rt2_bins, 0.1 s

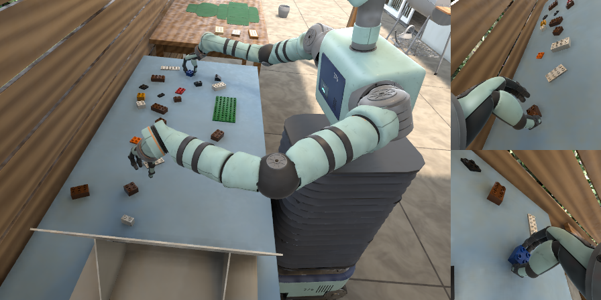R 542 -648 758, 0 0 -100, 84 -54 0, 32, tips 13 17 104, 18 62 106, 4 62 105. L 662 134 828, 0 0 -100, -71 70 0, 40, tips 13 -13 104, 18 -66 105, 3 -66 105. Base. Camera 528 765 1448, -11 -75 -65, -99 8 9

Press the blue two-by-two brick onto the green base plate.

0 128 128 128 128 128 128 179 128 127 128 128 128 128 128 126 128 128 128 128 128 128 128 127 128 128 128 128 128 128 128 128 128 128 128 128
